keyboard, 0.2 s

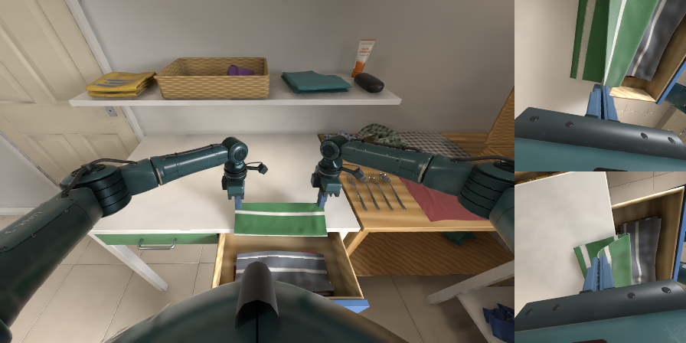R 219 507 386, 1 99 -17, 0 -17 -99, 2. L -63 508 380, 0 99 -16, 2 -16 -99, 2. Base. Head 0 43. Camera 1403, 0 68 73, 100 0 0

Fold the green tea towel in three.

R> f13 w13 k2 x2 L> f11 w11 k2 x2
